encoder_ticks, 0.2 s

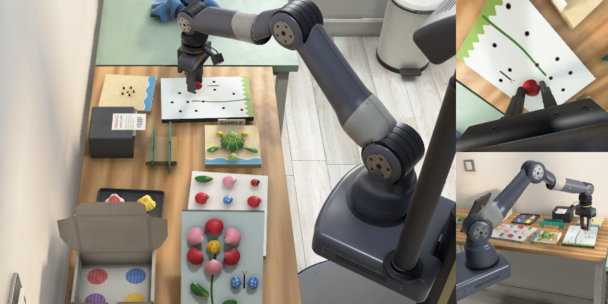R joints 10 60 49 -1 71 -14, 661 -106 849, 0 -2 -100, -9 100 -2, 33. Torso joints 445. Camera -189 1253 2230, 33 -61 -72, -86 -51 4
2158,2728,2606,2036,2855,1886,33,445

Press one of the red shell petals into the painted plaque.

2158,2735,2612,2037,2839,1885,23,445
